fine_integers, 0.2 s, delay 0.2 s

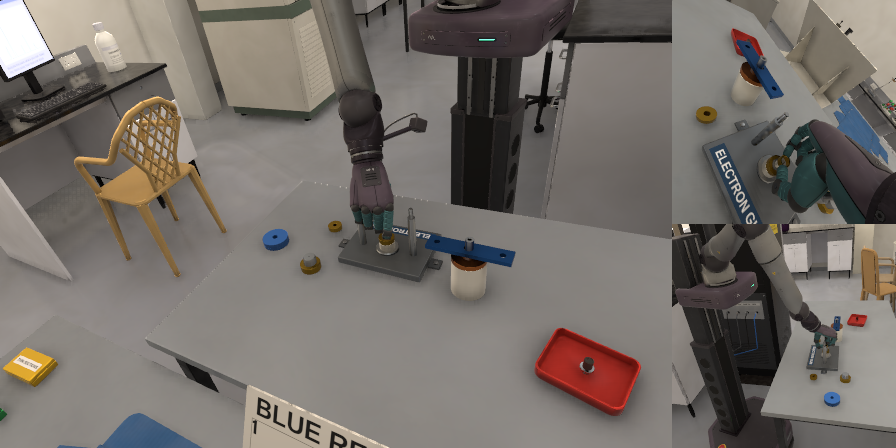R 498 41 57, 0 0 -100, 78 63 0, 5, tips 18 32 106, 18 60 108, 6 45 63, -10 43 56, -22 41 51. Base. Camera 1027 426 578, -58 -56 -60, -60 79 -15
49845,4102,5748,-13572,-28329,31,548,1775,3248,10611,1804,6047,10764,596,4545,6279,-996,4299,5584,-2165,4135,5085,0,0,0

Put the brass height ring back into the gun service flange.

49798,4086,4629,-13575,-28332,32,0,1785,3748,10407,1869,5461,10501,598,4548,6270,-1009,4327,5562,-2126,4135,5086,-14,17,3
